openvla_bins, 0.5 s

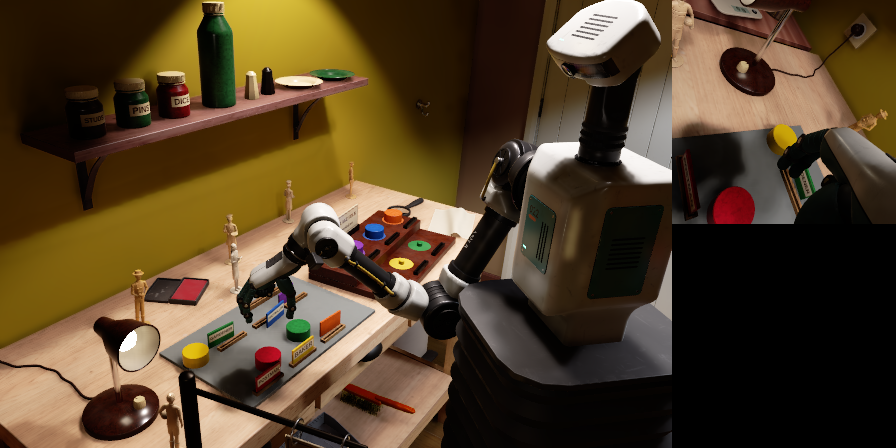R -138 187 1203, -3 91 42, -99 3 -12, 67, tips 15 5 124, 23 88 125, 7 88 125, -10 40 66, -22 39 60. Base. Camera 1684, 2 -91 -42

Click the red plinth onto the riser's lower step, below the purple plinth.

128 128 128 128 128 128 179 128 128 128 128 128 128 128 128 128 128 128 128 128 128 128 125 124 135
